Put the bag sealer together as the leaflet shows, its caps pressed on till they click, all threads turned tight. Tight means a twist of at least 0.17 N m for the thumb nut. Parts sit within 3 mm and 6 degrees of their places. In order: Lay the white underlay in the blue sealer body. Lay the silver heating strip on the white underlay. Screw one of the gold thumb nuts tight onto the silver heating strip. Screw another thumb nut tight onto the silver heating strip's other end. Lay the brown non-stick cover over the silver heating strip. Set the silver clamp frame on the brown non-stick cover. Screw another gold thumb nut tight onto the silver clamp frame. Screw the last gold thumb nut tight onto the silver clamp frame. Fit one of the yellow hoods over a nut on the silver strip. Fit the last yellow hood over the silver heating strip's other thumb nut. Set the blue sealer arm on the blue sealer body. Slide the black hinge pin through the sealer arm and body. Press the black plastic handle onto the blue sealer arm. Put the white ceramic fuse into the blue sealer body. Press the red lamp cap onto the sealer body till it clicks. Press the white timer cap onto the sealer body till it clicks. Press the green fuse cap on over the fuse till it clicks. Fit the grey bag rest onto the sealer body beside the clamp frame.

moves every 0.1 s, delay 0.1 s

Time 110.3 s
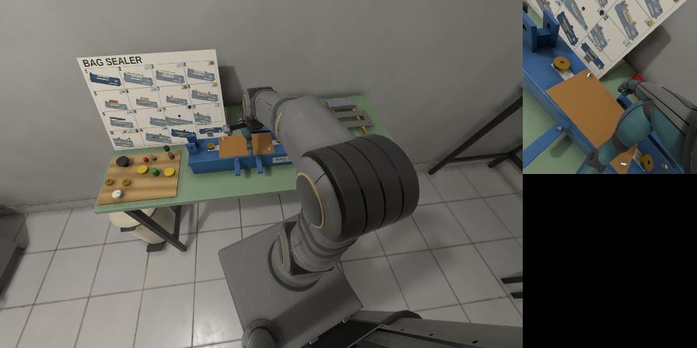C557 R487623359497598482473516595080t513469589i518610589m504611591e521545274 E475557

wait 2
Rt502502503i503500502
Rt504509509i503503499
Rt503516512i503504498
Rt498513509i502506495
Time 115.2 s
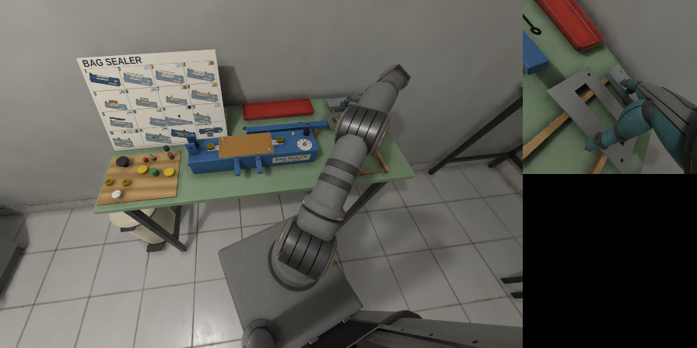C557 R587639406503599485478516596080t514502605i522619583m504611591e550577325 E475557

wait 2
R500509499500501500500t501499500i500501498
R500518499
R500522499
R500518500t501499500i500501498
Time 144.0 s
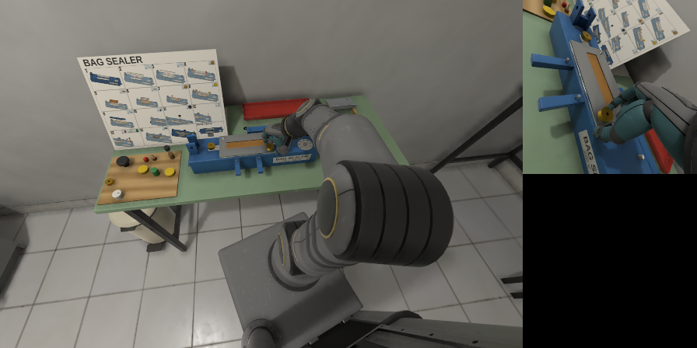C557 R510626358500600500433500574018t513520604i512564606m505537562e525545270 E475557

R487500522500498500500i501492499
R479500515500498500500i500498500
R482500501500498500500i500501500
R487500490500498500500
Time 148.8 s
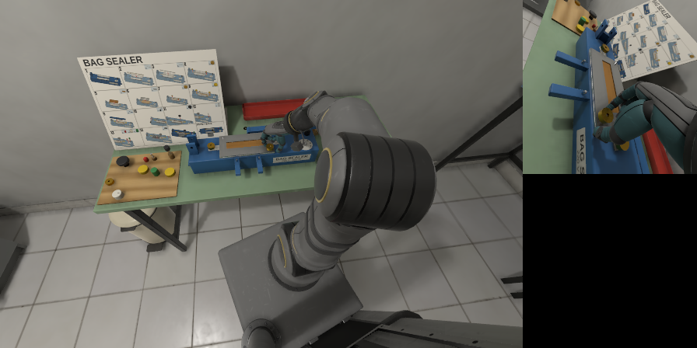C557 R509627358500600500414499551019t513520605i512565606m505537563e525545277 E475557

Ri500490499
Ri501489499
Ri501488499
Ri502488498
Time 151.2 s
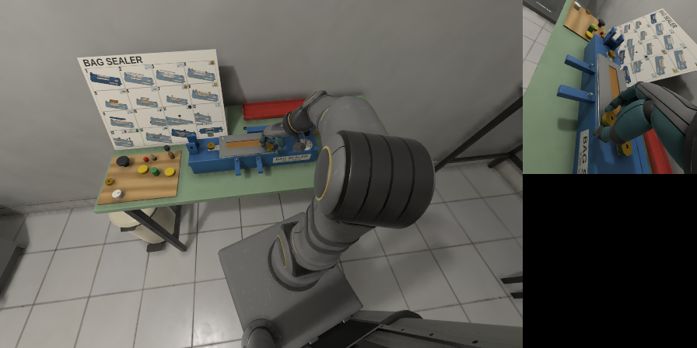C557 R508627357500600500410500543018t513520604i514565606m505537563e525545280 E475557

R506500519500499500500
R487500518500499500500i500491499
R476500511500498500500
R479500500i501499500
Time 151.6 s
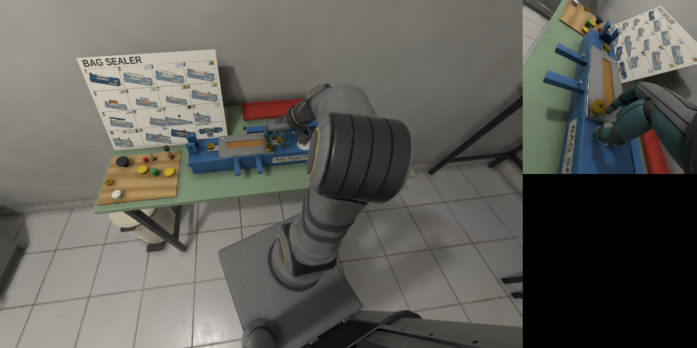C557 R507627362500600500409500542015t513520604i512558605m505537562e523545285 E475557

R489500489501498500500i500501500
R493500484501498500500
R491500483500498500500i500501500
R488500482499498500500t508501501
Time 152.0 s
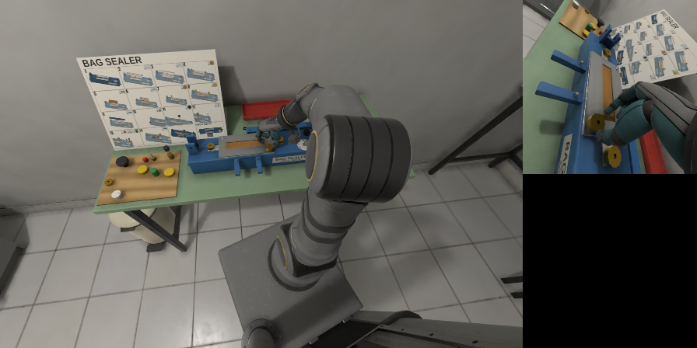C557 R503627359500600501408500539018t503517604i513559605m505537562e524545281 E475557

R492500482499498500500t512503501
R502500484499498500500t516508501
R512500496500498500500t509509499
R516500510500498500500t500503500
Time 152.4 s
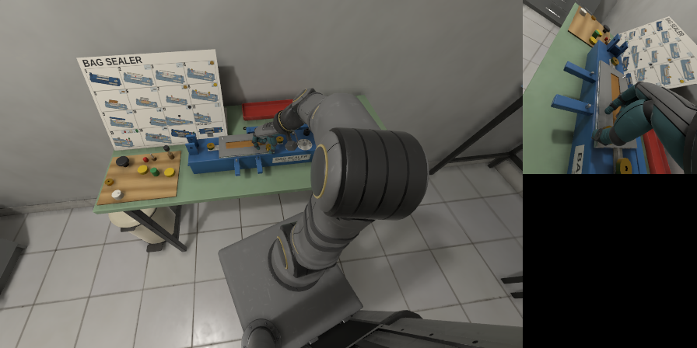C557 R502627354500600500407500537016t515519605i513559605m505537562e525545278 E475557

R511500516t497500500
Rt496499500
hold
hold
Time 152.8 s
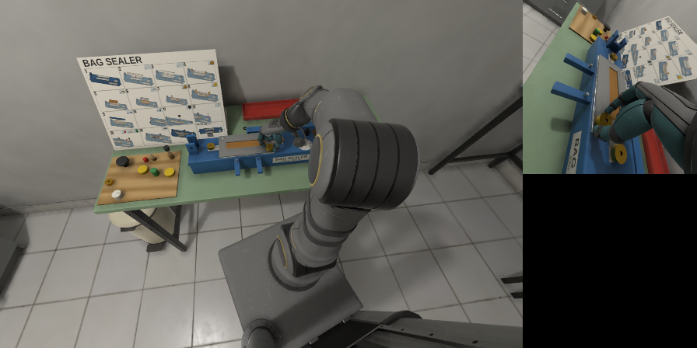C557 R506627358500600500407500536015t514520605i513559605m505537562e524545282 E475557

Rt499499500
hold
Rt500505500i500495500
Rt500505500
Rt500505500i500495500
Rt500501500i500499500
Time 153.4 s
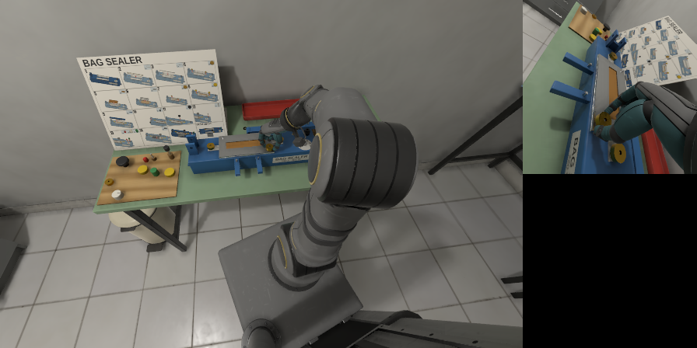C557 R506627358500600500407500536009t513524604i513555605m505537562e524545282 E475557

Rt500510497i501489497m500500499
Rt501520493i503480492m500500497
Rt502526489i504474488
Ri505475489m500500497
R500499501500506500500t502525490i504474489m500500497
R500499500500517500500
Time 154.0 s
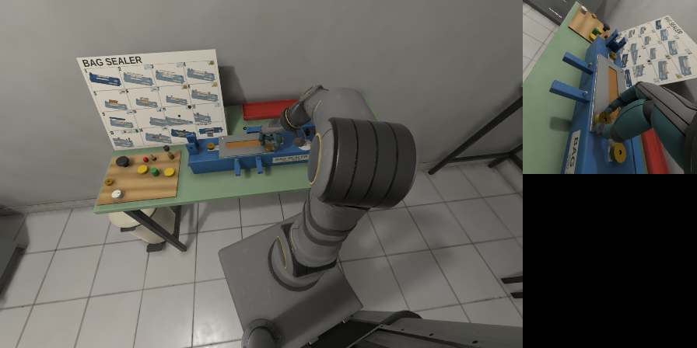C557 R506627358500600500407500537008t513525604i513554605m506537559e524545281 E475557

R500499501500527500500m500500497
R501499500500533500500
R501499501500535500500
R501499501500535500500t506526490i503475489m500500498
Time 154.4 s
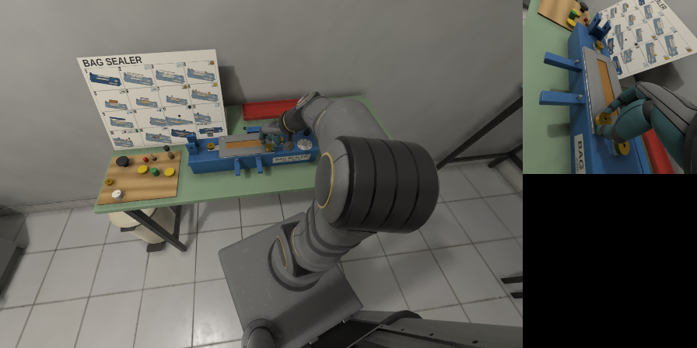C557 R506627358500600500426500567007t509525604i515554605m506537556e526545273 E475557

R501499501500535500500e494502476
R501499501501535500500t510525490m500500498
R501499502501529500500
hold
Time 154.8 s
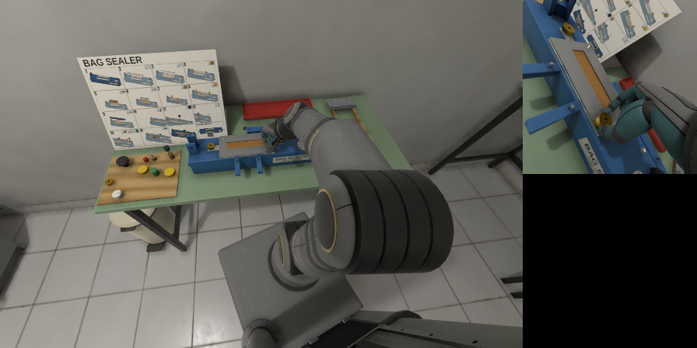C557 R506627358500600500458500591007t507525604i515554605m506537554e524546265 E475557

R502499501500507500500t512525490m500501499
hold
Rt513526489
R501500501
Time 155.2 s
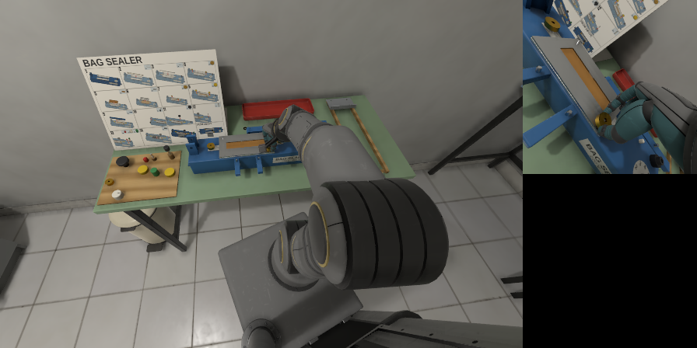C557 R506627358500600501464499593008t508525604i515554605m506538553e523546264 E475557

R501500501500506500500t513531485i504471485
R501500500500515500500t513533484i504470484
R501500500500519500500t513533483
R501500500499514500500t513533483
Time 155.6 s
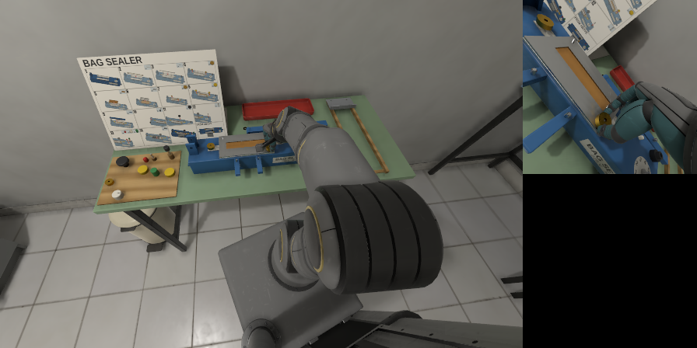C557 R506627358500600501478499598008t509525604i514554605m506538553e520546263 E475557

hold
hold
hold
R501499500500509500500t514534482i506468483
R501500500500517500500t514536481i506467482
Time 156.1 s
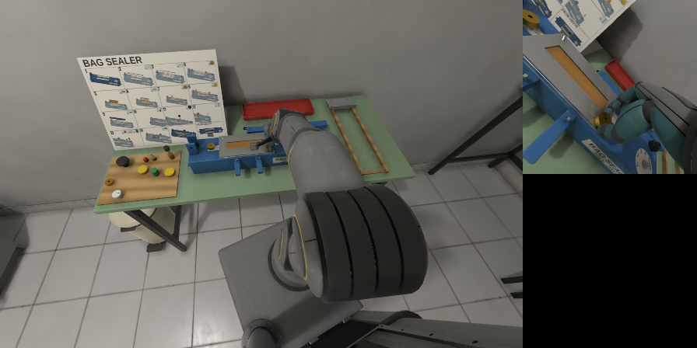C557 R506627358500600500481500598008t509525604i514554605m506538553e518547262 E475557

R501500500500516499500t514536480
Rt515536480
hold
hold
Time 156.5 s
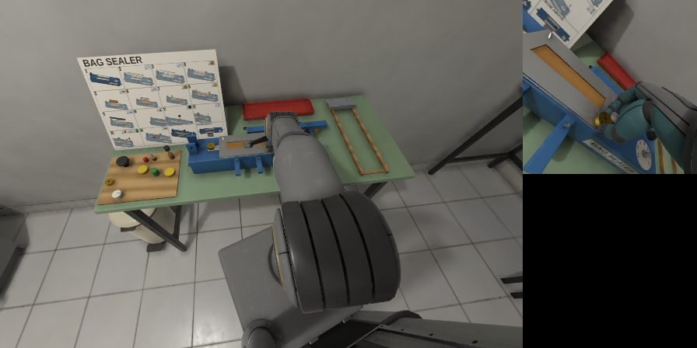C557 R506627358500600501496499600008t510525604i514554605m506538553e514547261 E475557

hold
Rt508520493i502482493
Rt499500500i500499500
Rt500499500i500501500
Rt500498500i500501500
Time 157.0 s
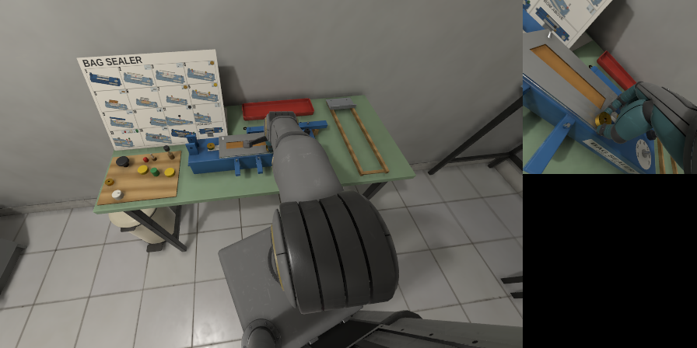C557 R506627358500600501496499600010t509524604i514555606m506538553e514547261 E475557

R501500501500501500500t501498500i500501500
Rt501497500i500501500
Rt502492500i500507500m500499503
Rt502493500i499509499m500500505
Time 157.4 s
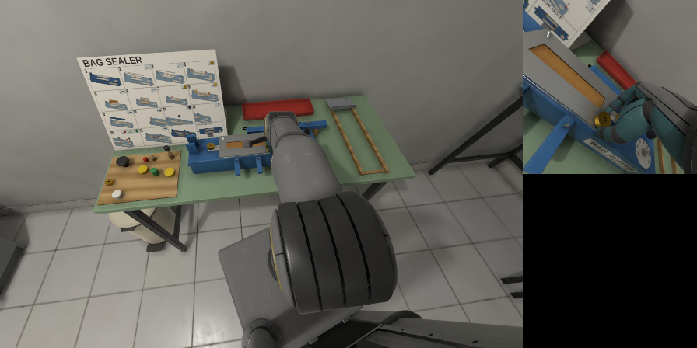C557 R506627358500600501497499600014t510521604i514558606m506538553e513547261 E475557

Rt502496500i499506499m500500505
Rt502499500i499500500m500500505
Rm500499504
Rm500499504
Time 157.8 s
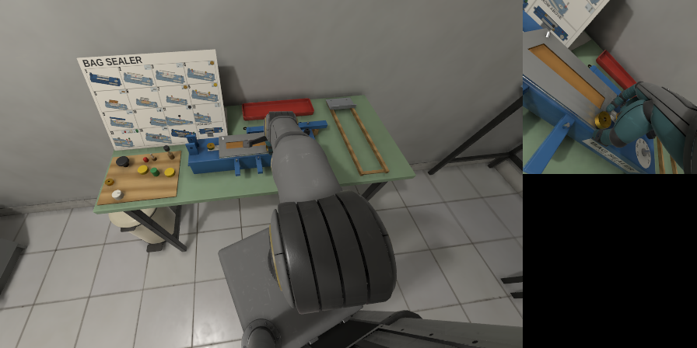C557 R506627358500600501497499600022t512516604i513564605m506537559e513547261 E475557

hold
hold
R499490500t500496500i500504500
R495481499499499500500
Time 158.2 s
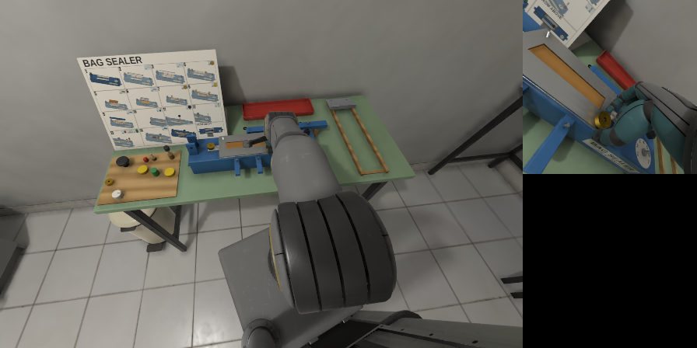C557 R506626358500600500497500600022t513515604i512563605m506536562e513547260 E475557

R479475497500497500500t500496500i500504500
R461477494500494500500
R445482492500492500500
R439485491499492500500
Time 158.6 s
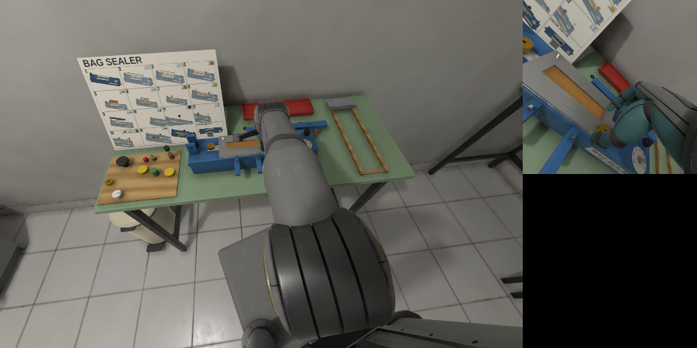C557 R495618356501600501491499600027t512512604i512567605m506536562e512549256 E475557

R437488491499492501500e492502499
R437488490500492501500
R436489490500491501500
R436489490500491501500
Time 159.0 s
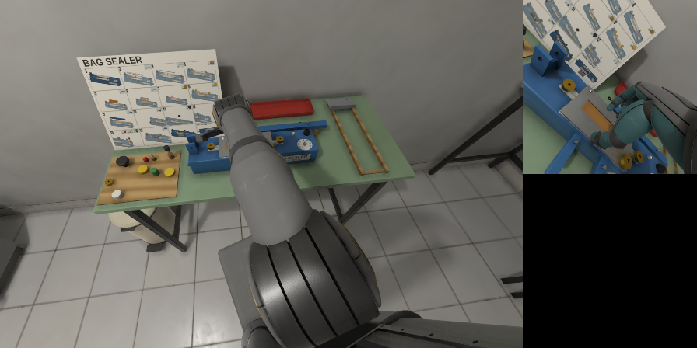C557 R473614352501600500482500598027t512512604i512567605m506536562e509550256 E475557

R436491491499491501500
R436493490500492501500
R436496490500492501500e485499519
R436500490500492501500e480502518
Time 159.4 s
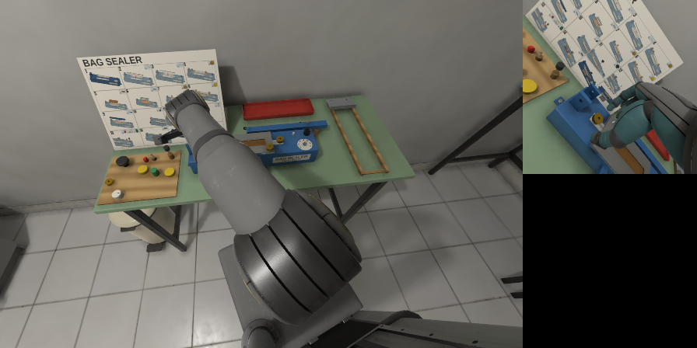C557 R450611348501600500472500596027t512512604i512567605m506536562e505549262 E475557

R437505491500491501500e472506516
R437511491500491501500
R438517491500491501500
R439521491500492501500
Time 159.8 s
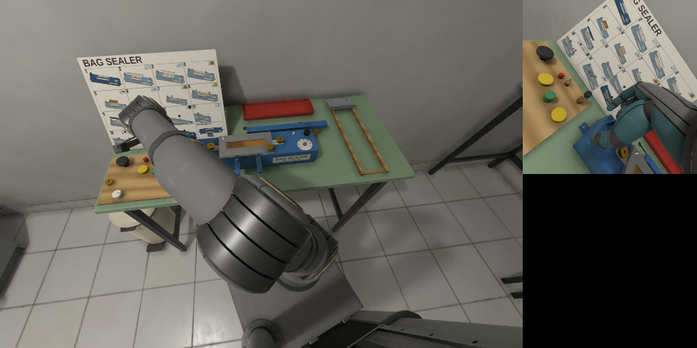C557 R425615344501600500461500592027t512512604i512567605m506536562e494552266 E475557

R441524492500492501500
R442526492500492501500
R442527492500491501500
R442526491500491501500
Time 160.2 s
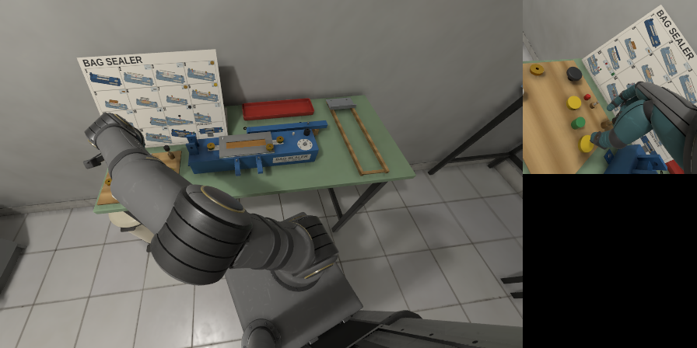C557 R407623341501600500454500589027t512512604i512567605m506536562e480561269 E475557

R441526491500491501500
R442525492500492501500
R443526493500492501500
R446525494500492501500e469550518
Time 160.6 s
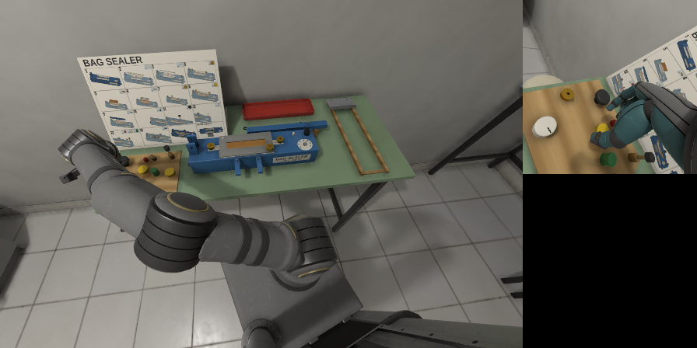C557 R385633337501600500444501583027t512512604i512567605m506536562e468574274 E475557

R456523494500493501500
R469518496500495500500
R484510498
hold
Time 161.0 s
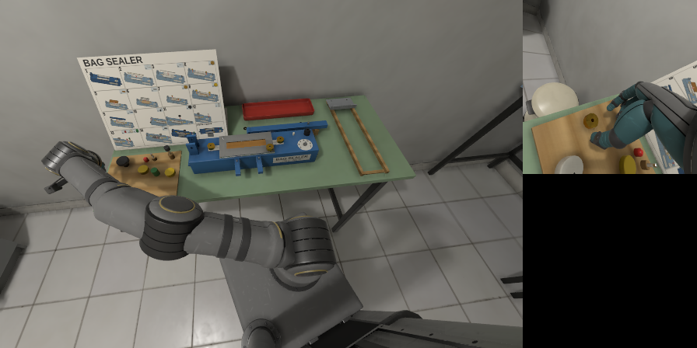C557 R374639335501600499440501580027t512512604i512567605m506536562e461588280 E475557

R499500500500499501500
hold
R500499501
hold
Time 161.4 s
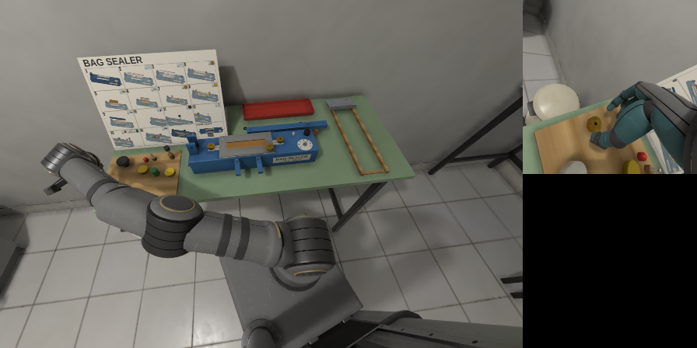C557 R374639335500600499439501579027t512512604i512567605m506536562e461588280 E475557

hold
R501507500501500500500t500503500i500497500
R502513500t500506500i500495500
R502517500i500495500
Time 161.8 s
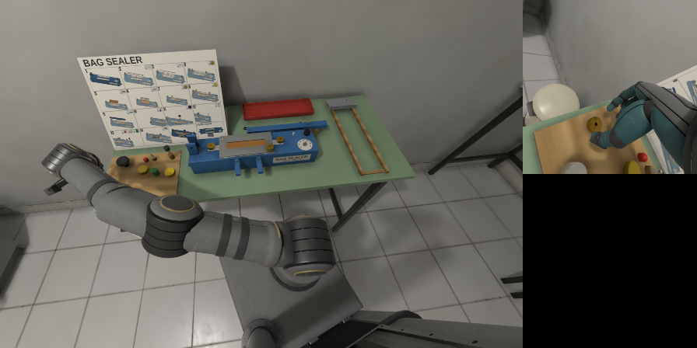C557 R374642335500600500439500579022t512515604i512564606m506536562e461589279 E475557

R501514500i500494500
R501510500t500504500i500494500
Ri500494500
R501501501t500504500i500494500
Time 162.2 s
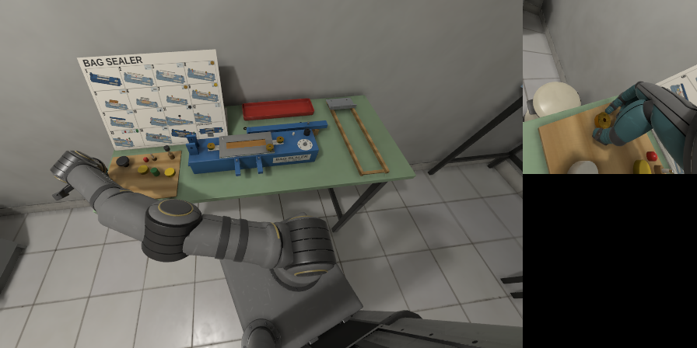C557 R374645335500600500439500579015t513519604i513557606m506536562e461590278 E475557

Rt500504500i500494500
Rt500504500i500494500
Rt500501500i500497499
Rt500505499i501494498m500500499
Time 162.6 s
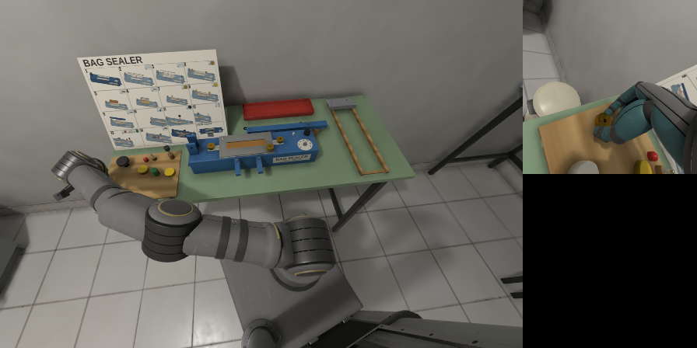C557 R374645335500600500439500579012t513520605i513554606m506536562e461590278 E475557

Rt501509498i502490497m500500497
Rt501511497i502489497
R501499500t501512497i502488497m500500497
Rm500500497
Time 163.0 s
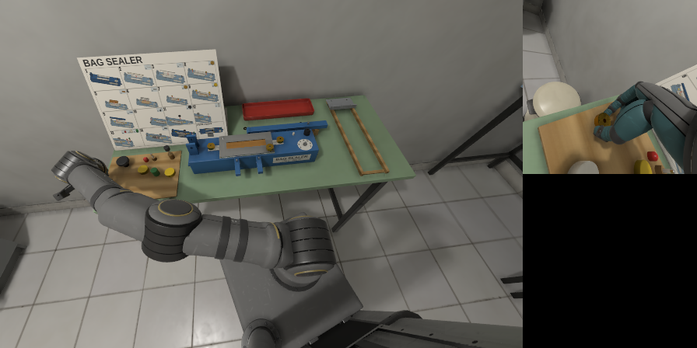C557 R374645335500600500439500579010t513522604i513553606m506537559e461590278 E475557

hold
R501499500m500500497
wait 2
Rm500500498
R502494501
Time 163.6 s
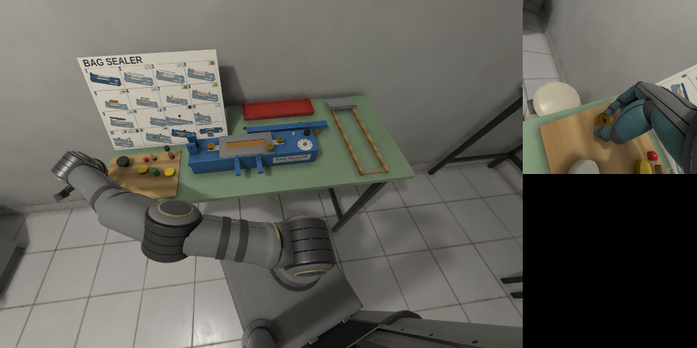C557 R374645335500600500439500579010t513522604i513553606m506537555e461589278 E475557

R503484501
R512473505500498500500m500501498
R525464510500495500500
R540463515500493500500
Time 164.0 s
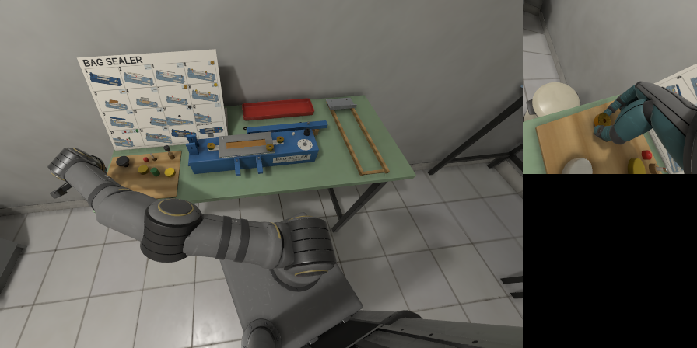C557 R378638337500600500438500578011t513522604i513553606m506538553e463584277 E475557

R551465518500493500500
R556470520500493500500
R559473521500493500500
R559474521500492499500
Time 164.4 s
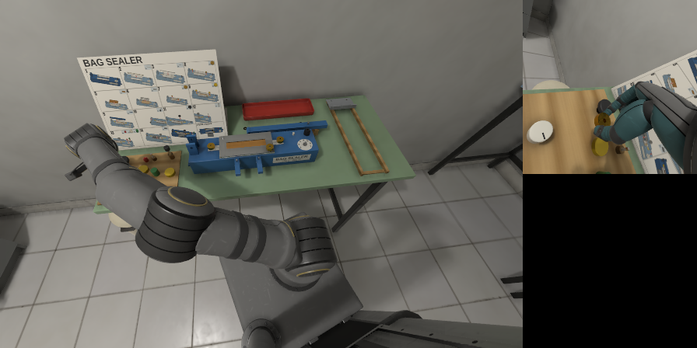C557 R393628342499600501432499573011t513522604i513553606m506538553e474566275 E475557

R559474522500492499500
R559474522499492499500
R559474522499493499500
R559476522500493499500
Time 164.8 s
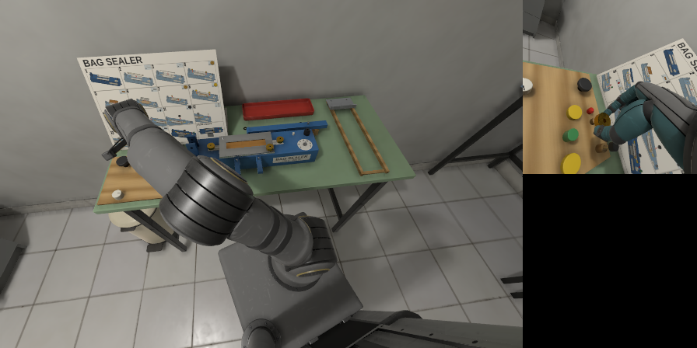C557 R416618350500600500424499565011t513522604i513553606m506538553e489554279 E475557

R560480523500493499500
R561485523500493500500
R562491523499492500500
R562497523500492500500
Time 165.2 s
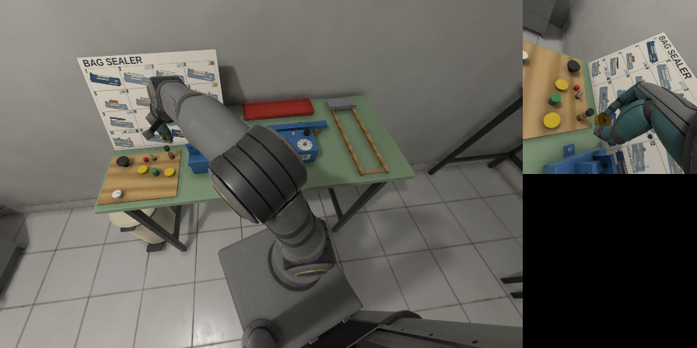C557 R436612358499600501419499558011t513522604i513553606m506538553e504548283 E475557

R563503524500492499500
R560512522500493499500
R555522521500493499500
R545527517500494500500
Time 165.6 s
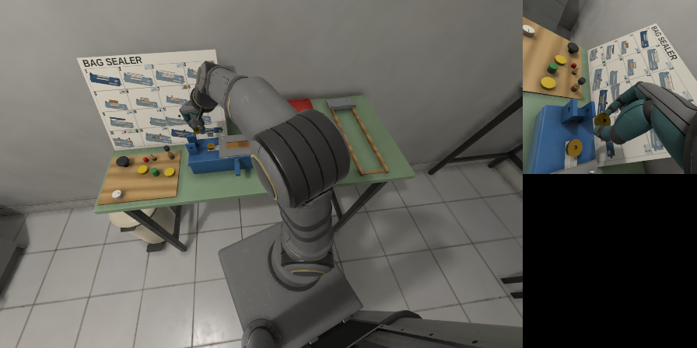C557 R457615366500600501414499551011t513522604i513553606m506538553e510547285 E475557

R533525513500495500500
R521517508
R510509504500498499500
hold
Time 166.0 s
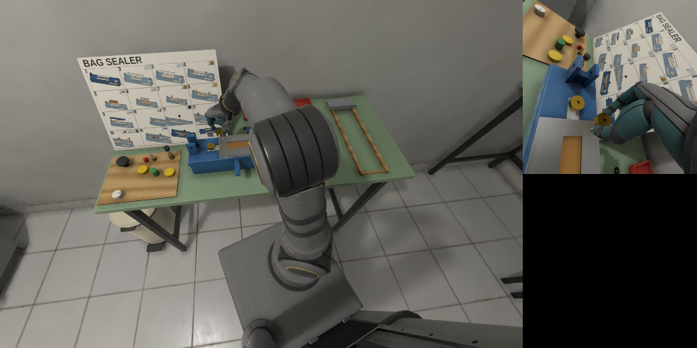C557 R466622369500600501412499547011t513522604i513553606m506538553e508548288 E475557

hold
hold
R500503501499501500500
R500506501499501499500
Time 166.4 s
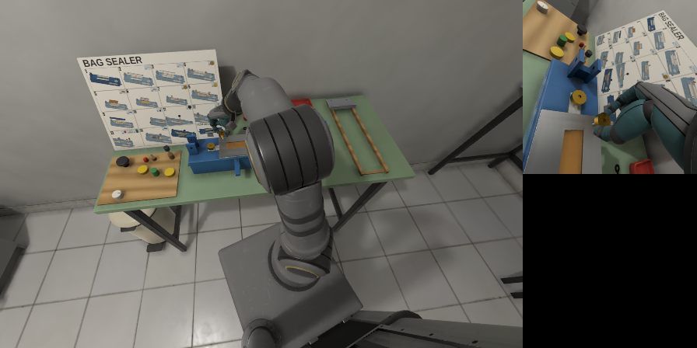C557 R466623369500600501411500546011t513522604i513553606m506538553e507548288 E475557

R500507501
R500505500
R500503501
R499502502
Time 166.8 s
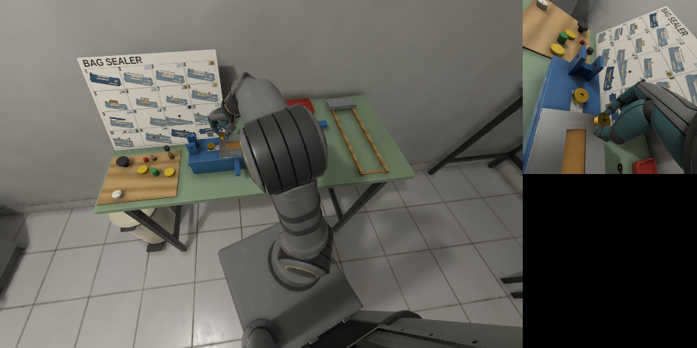C557 R466625369501600500412501547011t513522604i513553606m506538553e506548289 E475557

R500504502
R501505501500503500500
R502504500500519500500
R502502500500539500500
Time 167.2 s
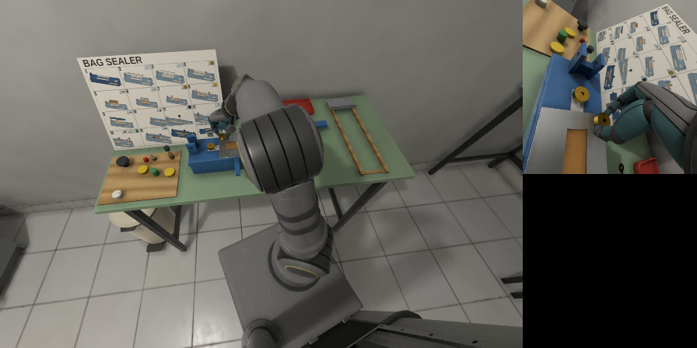C557 R466626369501600500418501557011t513522604i513553606m506538553e505548288 E475557

R502502500500553500500
R501502501500558500500
R500500501501547500500
R500499501502528500500
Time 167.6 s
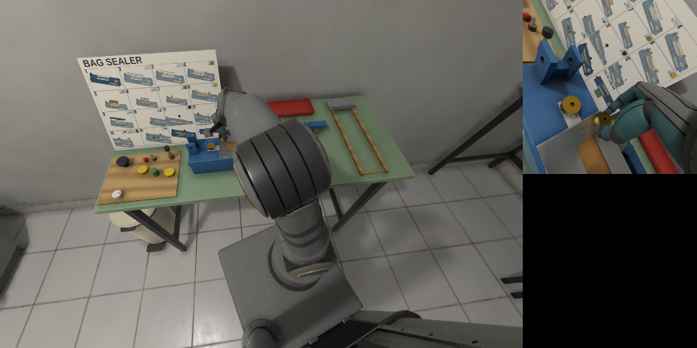C557 R466626370501600499466501594011t513522604i513553606m506538553e500549278 E475557

R500499501
Rt502510498i501488496
hold
hold
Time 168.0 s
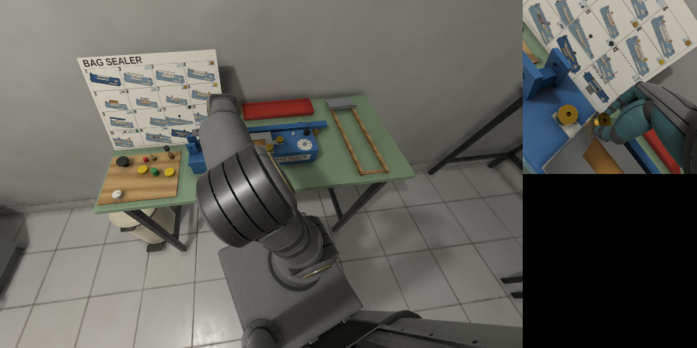C557 R466626370500600500470500595011t513521604i513553606m506538553e496551275 E475557

Rt503512497
R499500500t501508498i501492497
R493500496t500502500i500498500
R488500492500500501500t500499500i500501500
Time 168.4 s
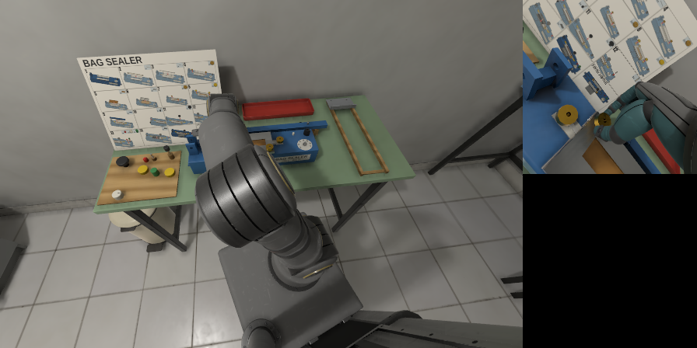C557 R466626369501600500470500595011t512521604i513553606m506538553e495551275 E475557

R489500486t501498500i500501500
R498500485500499501500t500497500i500501500
R507500491500498500500t500496500i500506500m500499502
R513499501t500499500m500500503
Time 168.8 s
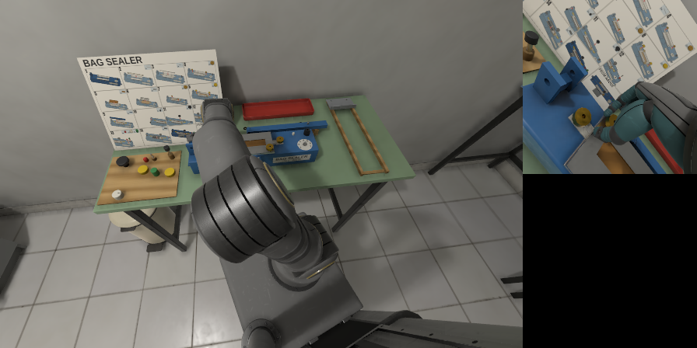C557 R464626365500600500469499595015t513519604i513556606m506538553e497550271 E475557

R517500507500498500500i500505499m500499505
R520500508t500501500
R524500506499498500500
R521500506i499494499
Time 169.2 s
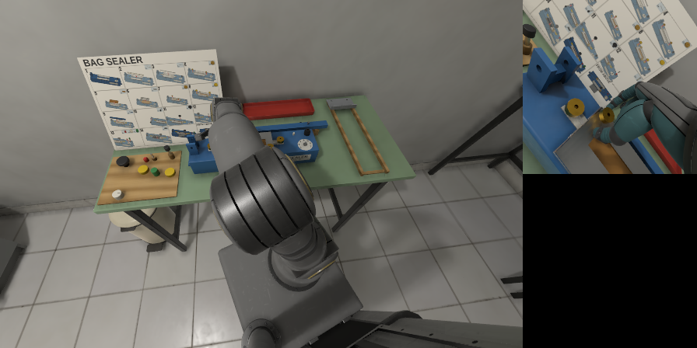C557 R470626367499600500466500594019t513519604i513565605m506537558e501548274 E475557

R509500516500498499500i499492499e503499517
R495500526m500500501e492504523
R486500521500498500500i500498500m500500503e488505518
R484500507m500499503e492504507
